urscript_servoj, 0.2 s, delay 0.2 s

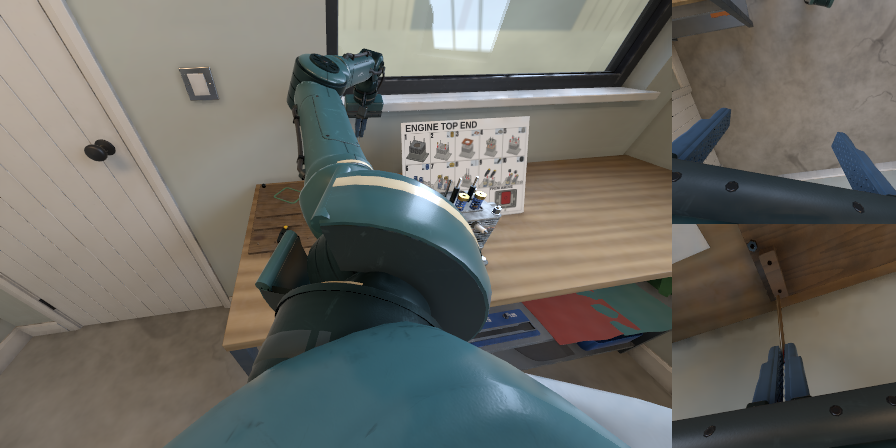R joints 125 56 78 45 -104 -73 -33, 141 -866 203, 11 -35 -93, 96 29 0, 4. L joints 114 18 -99 80 -67 93 -119, 488 53 224, 0 0 -100, 0 100 0, 110. Torso joints 366. Base. Head -77 40. Camera 48 -83 454, 17 -75 -64, -98 -22 0
servoj([2.1817, 0.9839, 1.3583, 0.7941, -1.8195, -1.2662, -0.5688]) # right
rq_move(245) # right
servoj([1.9884, 0.3116, -1.7275, 1.3968, -1.1762, 1.6182, -2.0778]) # left
rq_move(0) # left
set_torso([0.366])
set_base([0.000, 0.000, 0.0000])
set_head([-1.3508, 0.6967])

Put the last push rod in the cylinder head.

servoj([2.3497, 0.8409, 1.1452, 1.0377, -1.8346, -1.3764, -0.7561]) # right
rq_move(255) # right
servoj([1.9872, 0.3124, -1.7282, 1.3991, -1.1776, 1.6160, -2.0767]) # left
set_torso([0.367])
set_base([0.000, 0.000, -0.0003])
set_head([-1.3479, 0.6965])
